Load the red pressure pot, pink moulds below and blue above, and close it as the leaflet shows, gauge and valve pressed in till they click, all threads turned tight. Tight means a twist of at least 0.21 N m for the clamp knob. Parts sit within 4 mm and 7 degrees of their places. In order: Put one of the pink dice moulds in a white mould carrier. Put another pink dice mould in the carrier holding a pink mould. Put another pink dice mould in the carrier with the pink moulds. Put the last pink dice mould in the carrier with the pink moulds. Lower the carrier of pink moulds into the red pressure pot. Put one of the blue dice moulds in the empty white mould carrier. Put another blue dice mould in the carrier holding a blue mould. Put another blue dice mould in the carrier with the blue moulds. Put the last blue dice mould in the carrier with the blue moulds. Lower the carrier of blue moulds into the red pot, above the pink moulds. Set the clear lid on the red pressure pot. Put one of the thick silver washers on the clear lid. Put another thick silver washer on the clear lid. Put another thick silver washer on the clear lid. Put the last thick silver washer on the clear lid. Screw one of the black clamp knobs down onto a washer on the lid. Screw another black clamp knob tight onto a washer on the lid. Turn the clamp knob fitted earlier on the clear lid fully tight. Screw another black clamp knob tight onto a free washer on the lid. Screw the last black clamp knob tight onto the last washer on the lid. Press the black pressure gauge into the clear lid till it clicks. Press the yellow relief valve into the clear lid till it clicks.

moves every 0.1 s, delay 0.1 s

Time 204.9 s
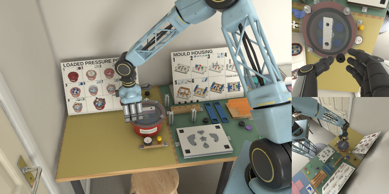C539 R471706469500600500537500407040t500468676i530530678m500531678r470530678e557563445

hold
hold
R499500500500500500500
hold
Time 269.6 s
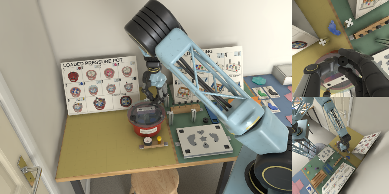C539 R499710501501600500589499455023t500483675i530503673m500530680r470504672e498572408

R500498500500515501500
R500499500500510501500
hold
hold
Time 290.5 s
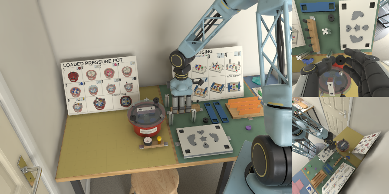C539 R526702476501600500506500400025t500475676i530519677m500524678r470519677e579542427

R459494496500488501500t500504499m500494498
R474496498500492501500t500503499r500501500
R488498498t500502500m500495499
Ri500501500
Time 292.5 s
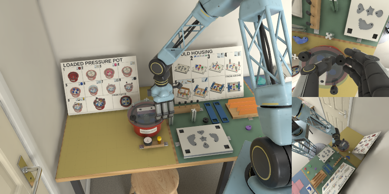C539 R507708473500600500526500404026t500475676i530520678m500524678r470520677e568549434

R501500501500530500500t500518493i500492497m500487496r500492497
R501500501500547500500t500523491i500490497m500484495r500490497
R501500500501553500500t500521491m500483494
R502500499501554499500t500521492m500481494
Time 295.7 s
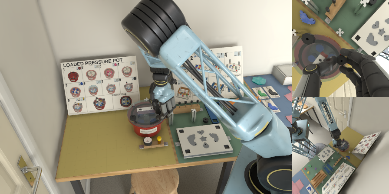C539 R506708473500600500564500423023t500479676i530507674m500526679r470508675e499561389

R500500499t500514494m500479493r500502500
Rt500514495m500481494r500502501
Rt500513495i500501501m500480494
Rt500510496i500501500m500484495
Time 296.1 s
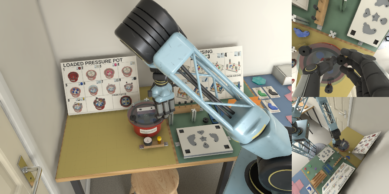C539 R506708474500600500542500409023t500478676i530509675m500526679r470510675e495564387

Rt500504499i500500499m500495499r500499500
R500499499t500499500i500500499m500501500r500499499
R500497499500497500500r500500499
R500495499500496500500i500501501m500501500r500501500
R501489499t500500499i500502500r500502500
R501485500500495500500t500498499i500504500m500503499r500504500
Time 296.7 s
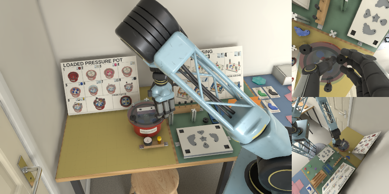C539 R506707473500600500545500411028t500476677i530510675m500527680r470510675e497562386

R500489499500479500500t500494499i500511501m500505499r500511501
R499496499500461500500t500491500i500516503m500507499r500516503
R500500500500452500500i500516503m500505499r500515503
R500500500499450500500m500501499r500510502
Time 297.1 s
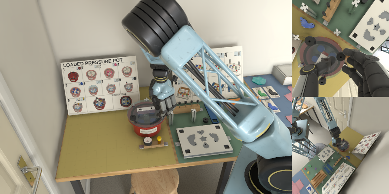C539 R506703473500600500575500434039t500470676i530522676m500533679r470522677e504555388

R500500499499450500500i500506501m500499500r500506501
R500500499500450501500m500497500
R500499498500450501500
R500499498500450500500
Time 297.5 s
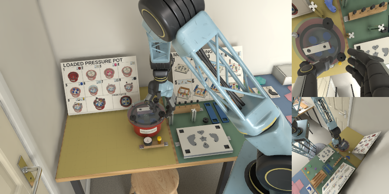C539 R506703473500600500600500501041t500467676i530530678m500532678r470530678e514550394

R500500499500449500500
R501500499500448500500
R502500499499448500500
R501500499499448501500e520493513
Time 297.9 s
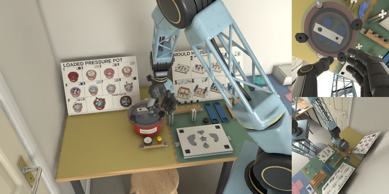C539 R506703472500600500573499569040t500467676i530530678m500531678r470530678e523546399

R501500499499448501500
R502500499500448500500
R502499500500448500500
R501500500500448500500
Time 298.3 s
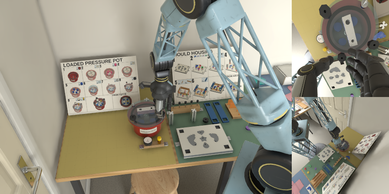C539 R507703472500600500514500599040t500467676i530530678m500531678r470530678e529544403

R502500501499448501500
R502500501499449501500
R501499501500449500500
R501500500500448500500
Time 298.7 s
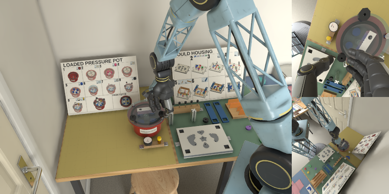C539 R508703472500600500435500576040t500467676i530530678m500531678r470530678e540542410

R500500500499448500500
R501500502499448500500
R501500502500447501500
R500500501500446501500
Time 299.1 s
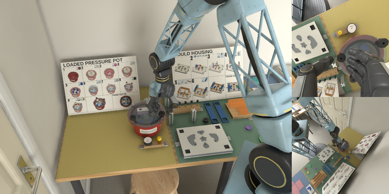C539 R508703473500600500402500520040t500467676i530530678m500531678r470530678e546542414

R500500501499446500500
R499501501499446500500
R499505501500446500500
R500510501500446501500
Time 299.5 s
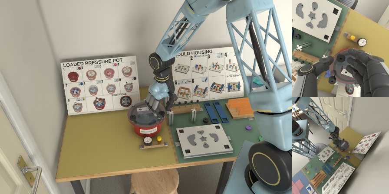C539 R507703473500600500423500436040t500467676i530530678m500531678r470530678e556543422

R499512501500456501500
R499508501500476500500
R499502500500493500500
R500500499
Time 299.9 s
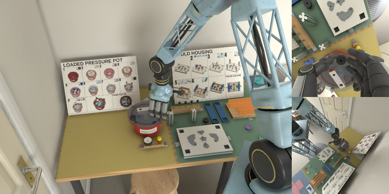C539 R507707473500600500465500406040t500467676i530530678m500531678r470530678e559546427

hold
hold
R500502500500497500500t500502500i500499500m500498500r500498500
R500504501500494500500t500506500i500496500m500495500r500495500
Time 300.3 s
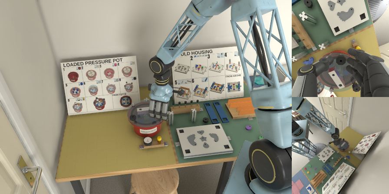C539 R507707473500600500464500407040t500467676i530530678m500531678r470530678e559546427

R500504501500497500500t500509500i500492500m500492500r500492500
R500501500500505500500t500511500i500490500m500490500r500490500
R500500499500524500500t500506500i500490500m500500499r500495500
R501500500500543500500i500495500m500502500r500495500
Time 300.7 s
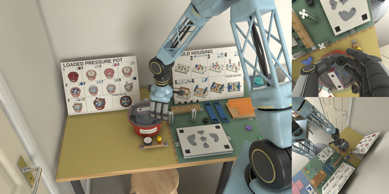C539 R507708473500600500462500407026t500476676i530522678m500525679r470522678e558546427

R500500500500553500500t500504499i500500499m500496499r500499500
R500500499500555499500t500512495i500497498m500489498r500495498
R501499498501555499500t500520492i500493497m500484496r500491497
R500499498501556499500t500524489i500490497m500483495r500489496
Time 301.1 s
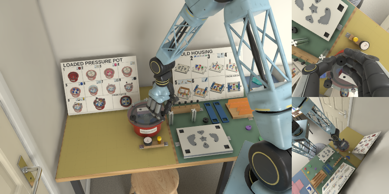C539 R508709473500600499409500459025t500477676i530517677m500526679r470518677e549545422

R500499498500556500500
R499499498500555500500t500522490m500481494r500495498e476499483
R498499498500555499500m500480494
R497499499501555499500t500521491i500498500m500479494
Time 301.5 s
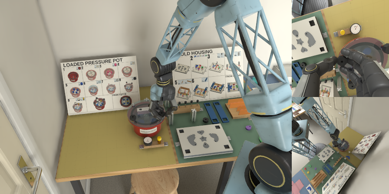C539 R508709473499600499404499528024t500480675i530509674m500528679r470509674e543544417

R497499499501555499500
R497499500500555499500
R497499500500555499500
R498499501500555500500
